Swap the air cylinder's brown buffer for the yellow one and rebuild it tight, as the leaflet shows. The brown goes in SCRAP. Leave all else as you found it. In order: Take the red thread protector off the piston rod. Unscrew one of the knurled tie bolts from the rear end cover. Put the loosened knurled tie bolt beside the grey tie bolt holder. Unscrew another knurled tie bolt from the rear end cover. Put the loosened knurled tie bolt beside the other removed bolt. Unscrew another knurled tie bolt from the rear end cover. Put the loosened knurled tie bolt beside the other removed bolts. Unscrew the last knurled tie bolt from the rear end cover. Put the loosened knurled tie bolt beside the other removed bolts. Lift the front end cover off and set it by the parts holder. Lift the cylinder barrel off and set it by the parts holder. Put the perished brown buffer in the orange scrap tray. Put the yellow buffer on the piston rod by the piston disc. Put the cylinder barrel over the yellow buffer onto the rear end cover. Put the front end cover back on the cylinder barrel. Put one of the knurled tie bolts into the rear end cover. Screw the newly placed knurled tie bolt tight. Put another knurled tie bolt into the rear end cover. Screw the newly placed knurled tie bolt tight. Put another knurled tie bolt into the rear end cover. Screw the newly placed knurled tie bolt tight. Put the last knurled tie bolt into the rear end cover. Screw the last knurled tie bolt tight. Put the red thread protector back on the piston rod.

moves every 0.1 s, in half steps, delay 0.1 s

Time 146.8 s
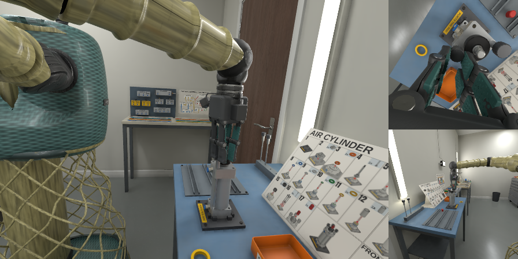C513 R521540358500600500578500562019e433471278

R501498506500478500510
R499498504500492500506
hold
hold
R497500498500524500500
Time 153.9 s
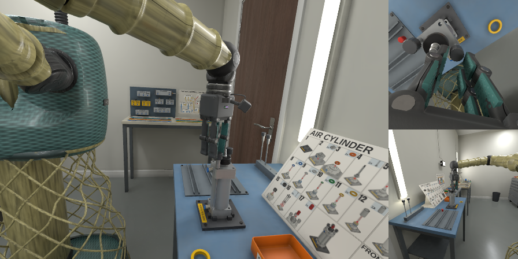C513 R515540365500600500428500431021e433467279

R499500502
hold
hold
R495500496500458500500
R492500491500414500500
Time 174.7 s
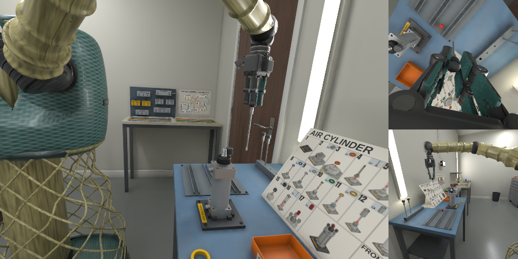C513 R554508410499600500586501552017e472439323

R556558577500538497500
R557556576500538497500
R564556568501532498500
R569554554501524498500
R570548535500514497500
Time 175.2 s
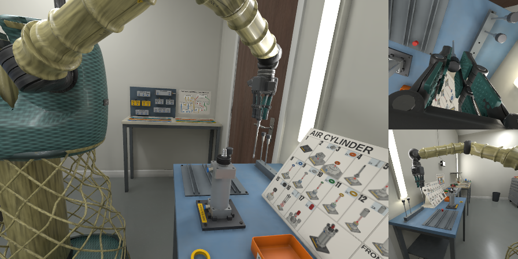C513 R570523430499600500598501520017e488443347

R560538514
R538524504
R518512499501500498500
R508506499
R503504500
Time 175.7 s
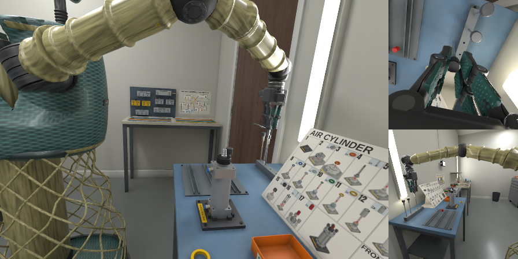C513 R583532435500600500599500513017e495450359

R500502500
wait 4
R500500500
hold
hold
hold
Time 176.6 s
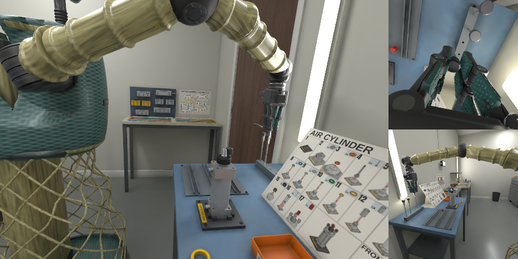C513 R584532435500600500599500513017e495451359

R513502503
R528506507
R537510508
R537512508
R523512506
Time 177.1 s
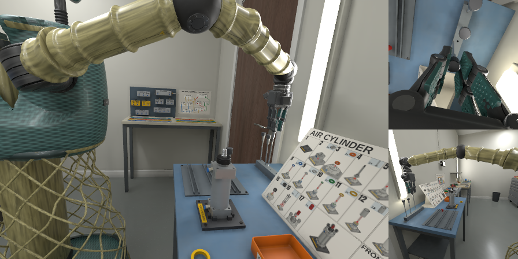C513 R590534436499600500599501513017e497454363

R510514503
R503512500
R500510500
R499510502
R499512502
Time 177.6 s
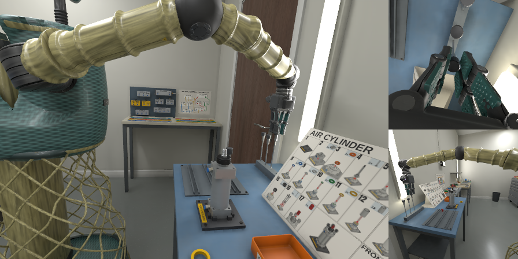C513 R593538436500600500599500513017e499457366

hold
hold
hold
R500510500
R500522500
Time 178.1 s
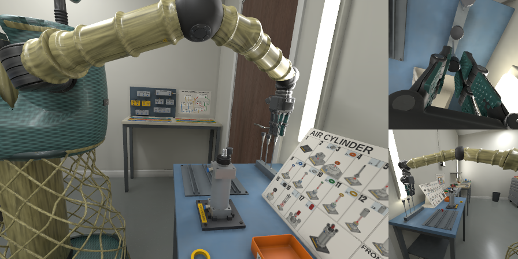C513 R593539436500600500599500513017e499458366

R497524500
R494520498
R492514497
R491508495
hold
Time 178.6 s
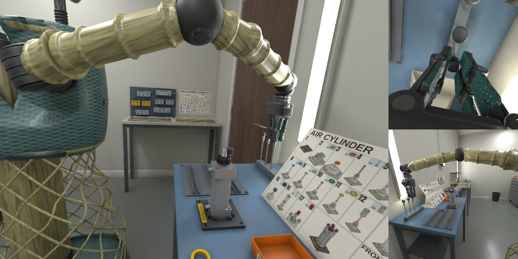C513 R592545436501600500599499513017e499460365

hold
R497504500
hold
R497504500499500502519
hold
hold
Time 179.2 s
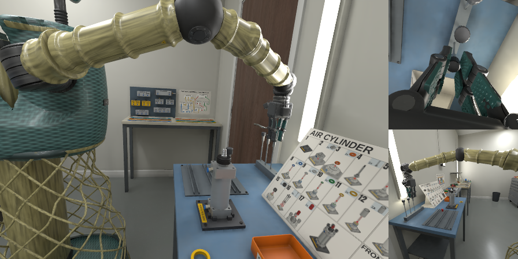C513 R591545436501600500599499513022e499460364

hold
R499494502
R499478502
R498458499500502500500
R489434489499514502500
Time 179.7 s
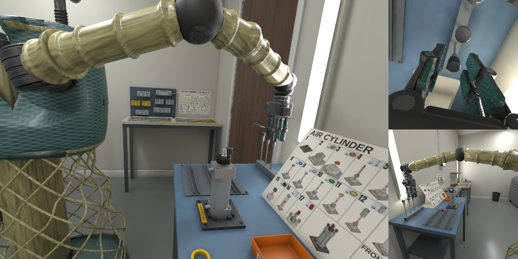C513 R591544436500600500599500513036e499459364

R476424476499528502500
R456438453500552500500
R436470432500574500500
R428488423500586500500
R428496423499588502500
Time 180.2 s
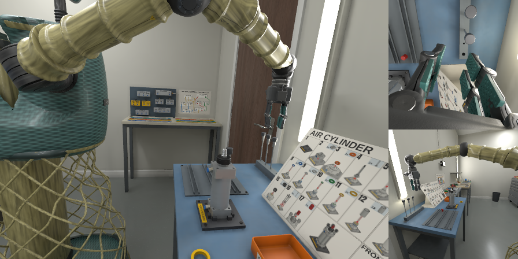C513 R582529426501600500597499475036e491447352

R427500422499588502500
R425500423500588500500
R425498421502590501500
R426498419500590503500
R428500423499588502500
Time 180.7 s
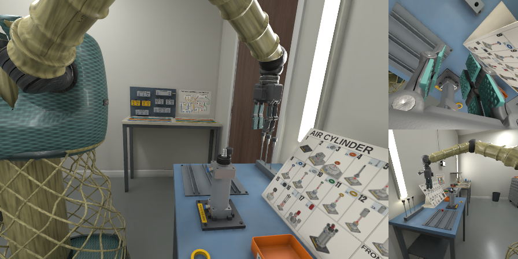C513 R560529402501600501538500408036e471435325

R427500425499588502500
R427498422499588502500
R425498421499588502500
R428498423499588502500
R435502428499582502500
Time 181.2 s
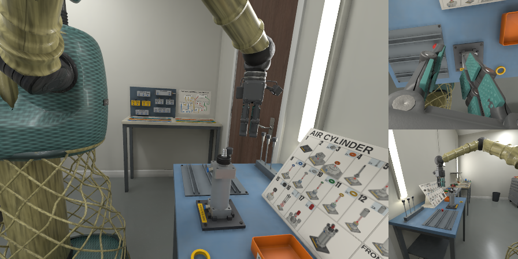C513 R542529383501600500465501406036e456430311

R453516450499558502500
R474530475499530502500
R492526491499512502500
R500514497
R500506500
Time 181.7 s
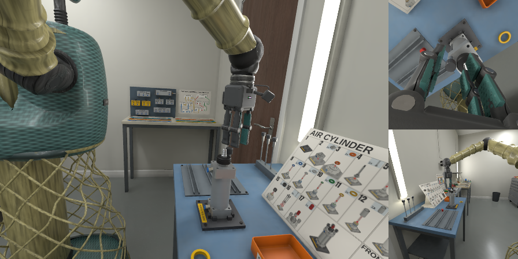C513 R531533372500600501428500431036e445429302

R499504502
hold
hold
hold
hold
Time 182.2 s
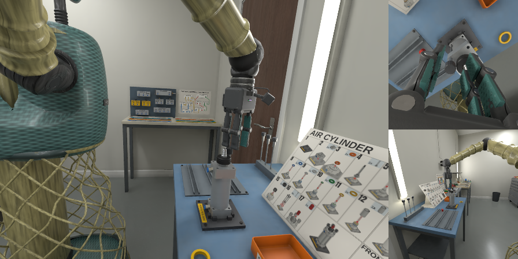C513 R531535372500600500428500431036e446430302

R499506502500502500490
R500514503
R502520501
R500520500
R499514502
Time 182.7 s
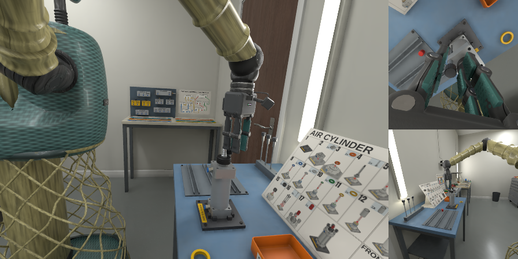C513 R531538372500600500427500432026e447430303

R499508502500500500486
hold
hold
hold
R500502503500492500500
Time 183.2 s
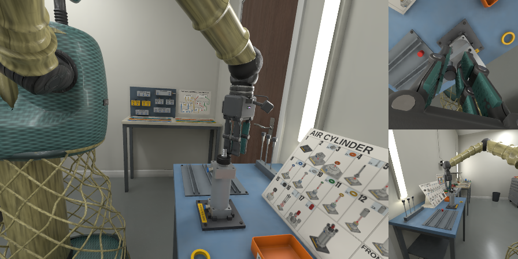C513 R531540372500600500427500432019e448431303

R502502507500456500490
R506502512500416500500
R506502515500396500500
R502502517500394500500
R499502517500394500500
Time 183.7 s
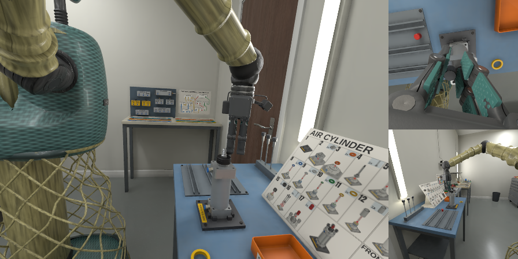C513 R532540375500600500491500400019e450436301

R496502518500394500500
R492502517500394500500
R490502515500394500500
R487502513502392501500
R484502510502394501500
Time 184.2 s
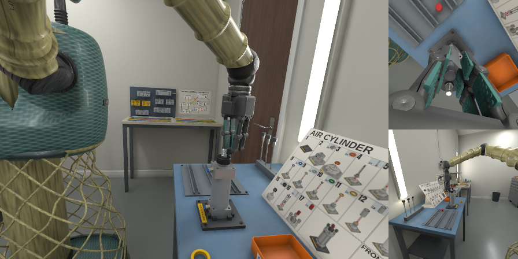C513 R531539378500600500573499431019e451441300

R484502508502394501500
R482502504502394501500
R482500501502394501500
R483500499500396503500
R484500495500398503500
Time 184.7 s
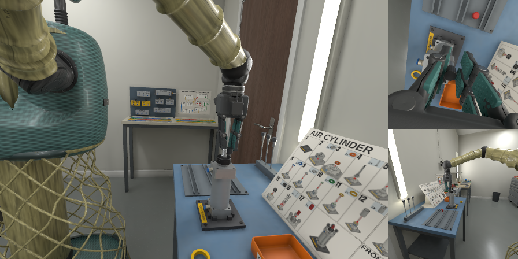C513 R527539379501600500597499524019e449446295

R488500496500418503500
R492500497499452502500
R496500499499478502510
R497500500499492502506
R499500502
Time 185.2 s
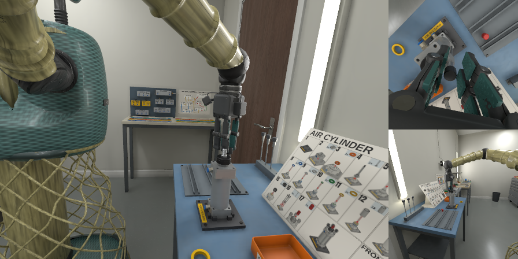C513 R525540378500600500572500570029e447450292

hold
R503500502500524500500
R509500507500564500500
R513498510500592500500
R514498508500602500500
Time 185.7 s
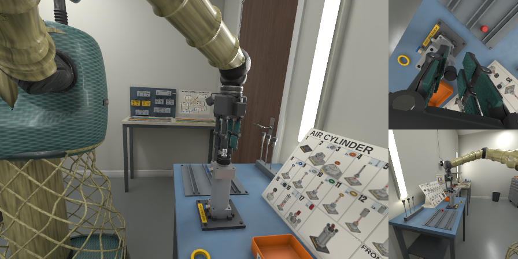C513 R526540379500600500590500543025e448449294

R515498504498604499500e509486515
R516500500498606499500e507486513
R515500497500606500500
R515498494500606500500
R512498491500604500500
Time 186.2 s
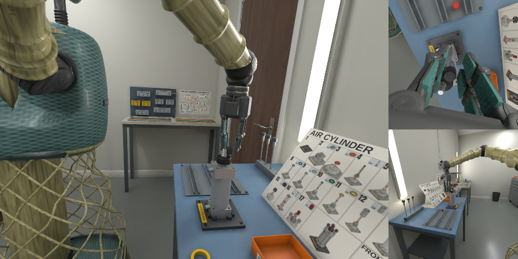C513 R531540379500600500585500448025e451444298

R507498491498604499500
R506500487498606499500
R504498485498606499500
R501498486500604500500
R498498486500604500500
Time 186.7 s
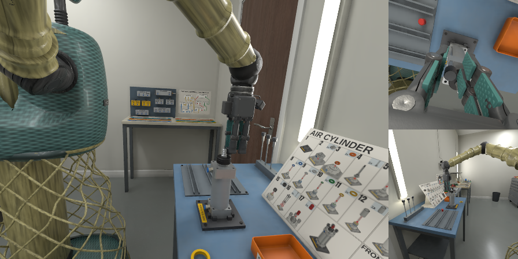C513 R532540375500600500502500400025e450437301

R494500485498606499500
R491500488498600499500
R493498492500568500500
R497498498500532500486
R500500500500512500500
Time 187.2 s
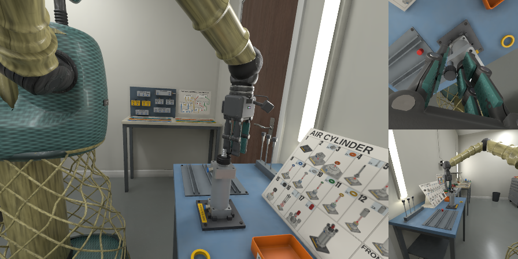C513 R531540372500600500429500429025e448431303

hold
hold
hold
hold
R502498507500456500500
R506498512500412500500
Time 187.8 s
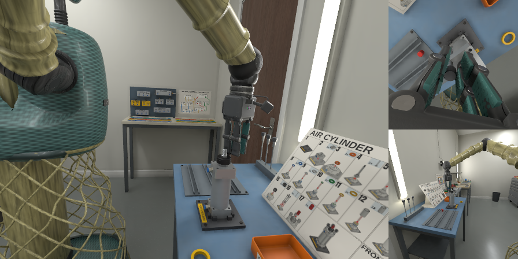C513 R531540372500600500430500429019e448430303

R506498515500396500500
R503498515500394500500
R499498517500394500500
R496498518500396500500
R493498515502396501500
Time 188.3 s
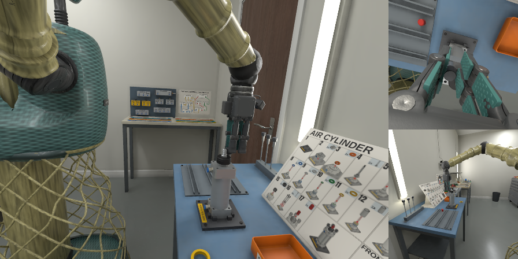C513 R532540376500600499521499402019e450437301

R490498515502396501500
R487498513502394501500
R485498509502394501500
R484498508502394501500
R483498505500396503500
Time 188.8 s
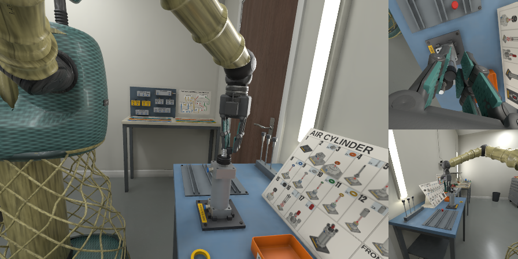C513 R530540379501600500594499465019e450443298

R483498502500394503500
R483498499500396503500
R484498495499400502500
R487498494499418502500
R492498497499452502500
